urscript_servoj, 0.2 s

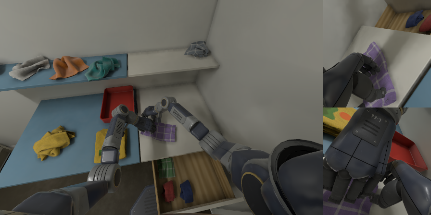R joints 9 38 -44 51 56 -55 -52, 559 -14 805, -2 2 -100, 44 90 1, 37, tips 16 24 124, 21 75 125, 4 78 125, -12 76 122, -28 77 109. L joints -15 30 8 54 36 -87 -110, 483 10 800, 13 -10 -99, 37 93 -4, 42, tips 15 -18 124, 21 -75 126, 4 -75 126, -12 -75 122, -27 -78 110. Torso joints 665. Base. Head -10 52. Camera 113 -18 1519, 60 -10 -79, -17 -98 0
servoj([0.1613, 0.6698, -0.7667, 0.8816, 0.9745, -0.9636, -0.9044]) # right
rq_move(156) # right
set_thumb([0.016, 0.024, 0.124]) # right
set_index([0.021, 0.075, 0.125]) # right
set_middle([0.004, 0.078, 0.125]) # right
set_ring([-0.012, 0.076, 0.122]) # right
set_little([-0.028, 0.077, 0.109]) # right
servoj([-0.2569, 0.5293, 0.1465, 0.9377, 0.6329, -1.5183, -1.9276]) # left
rq_move(144) # left
set_thumb([0.015, -0.018, 0.124]) # left
set_index([0.021, -0.075, 0.126]) # left
set_middle([0.004, -0.075, 0.126]) # left
set_ring([-0.012, -0.075, 0.122]) # left
set_little([-0.027, -0.078, 0.110]) # left
set_torso([0.665])
set_base([0.000, 0.000, 0.0000])
set_head([-0.1741, 0.9064])

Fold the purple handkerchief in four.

servoj([0.1563, 0.6718, -0.7666, 0.8721, 0.9885, -0.9642, -0.9389]) # right
rq_move(217) # right
set_thumb([0.017, 0.045, 0.118]) # right
set_index([0.021, 0.061, 0.122]) # right
set_middle([0.004, 0.069, 0.123]) # right
set_ring([-0.012, 0.073, 0.122]) # right
set_little([-0.028, 0.075, 0.109]) # right
servoj([-0.2488, 0.5222, 0.1528, 0.9438, 0.6467, -1.5224, -1.9449]) # left
rq_move(162) # left
set_thumb([0.015, -0.020, 0.124]) # left
set_index([0.021, -0.073, 0.126]) # left
set_middle([0.004, -0.073, 0.126]) # left
set_ring([-0.012, -0.073, 0.122]) # left
set_little([-0.027, -0.077, 0.110]) # left
set_base([0.000, 0.000, 0.0002])
